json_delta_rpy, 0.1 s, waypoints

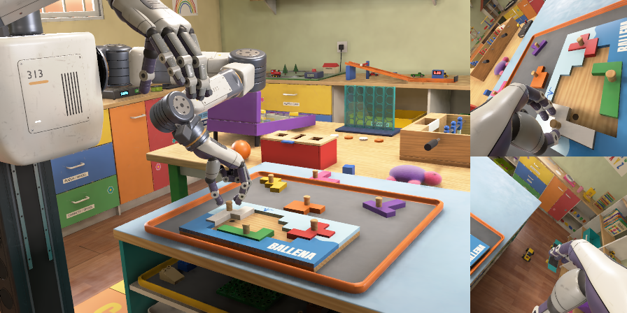R 609 -123 338, 0 0 -100, 100 0 0, 96, tips 15 -12 123, 21 106 124, 4 106 125, -13 107 122, -28 104 102. L 474 154 55, 0 0 -100, -72 -70 0, 23, tips 15 -28 124, 24 -67 125, 6 -65 125, -10 -41 64, -21 -39 59. Camera 1130 -653 431, -59 76 -26, 80 60 -6

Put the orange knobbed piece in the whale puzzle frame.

{"right": {"position": {"x": 0.4, "y": 0.3, "z": 0.5}}, "left": {"position": {"x": 12.7, "y": 15.2, "z": 20.9}, "rotation": {"roll": 0.0, "pitch": 0.1, "yaw": 0.0}, "grip": 0.23, "thumb": {"thumb_x": 0.1, "thumb_y": 0.1, "thumb_z": 0.0}, "index": {"index_x": 0.0, "index_y": 1.2, "index_z": -0.3}, "middle": {"middle_x": 0.0, "middle_y": -0.1, "middle_z": 0.0}, "ring": {"ring_x": 0.0, "ring_y": 1.0, "ring_z": 1.0}, "little": {"little_x": 0.2, "little_y": 0.3, "little_z": 0.5}}}
